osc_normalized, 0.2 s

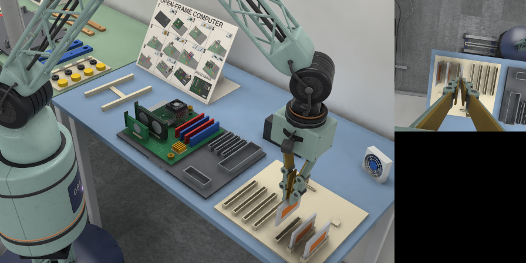R 760 -239 917, 0 0 -100, -71 71 0, 6. Base. Camera 521 -1058 1744, 0 79 -61, 100 0 1

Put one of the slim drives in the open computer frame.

[-0.090, 0.202, 0.028, 0.000, 0.000, 0.000, 1.00, 0.000, 0.000, 0.000]
